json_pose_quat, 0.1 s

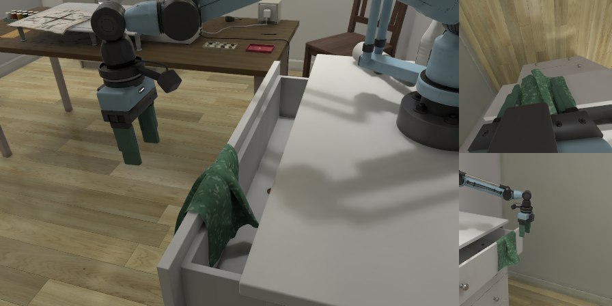R 465 -306 971, -4 5 -100, -84 -55 0, 60. Camera 707 226 1332, -53 -64 -56, -76 65 -3
{"arm": {"position": [0.465, -0.306, 0.971], "rotation": [0.013, -0.879, 0.476, 0.028], "gripper": 0.060}}

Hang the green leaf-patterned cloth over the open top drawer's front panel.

{"done": true}
